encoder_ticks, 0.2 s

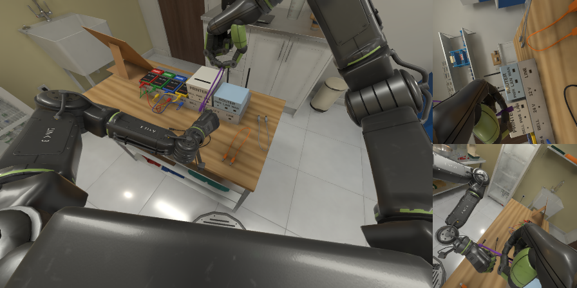R joints 89 14 -51 82 97 -91 -1, 448 40 403, -18 6 -98, 25 97 1, 0, tips 18 38 107, 19 51 108, 7 45 63, -10 43 56, -22 42 51. L joints 80 37 -114 127 -10 -80 38, 494 108 164, 79 42 -45, -51 85 -10, 0, tips 17 -36 106, 19 -54 108, 7 -45 64, -10 -41 57, -22 -41 52. Torso joints 468. Base. Head 7 57. Camera 94 9 604, 54 7 -84, 12 -99 0
3063,2206,1464,2984,3154,1010,2033,0,18,38,107,19,51,108,7,45,63,-10,43,56,-22,42,51,2961,2472,755,3497,1930,1135,2475,0,17,-36,106,19,-54,108,7,-45,64,-10,-41,57,-22,-41,52,468,0,0,2048,2127,2694

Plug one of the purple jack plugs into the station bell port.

2998,2278,1482,3054,3163,1016,2002,0,20,54,97,22,36,97,7,45,63,-11,43,56,-21,41,51,2987,2508,789,3515,2023,1193,2481,0,19,-51,97,22,-40,98,7,-45,63,-10,-42,55,-21,-42,51,468,0,0,2048,2127,2694
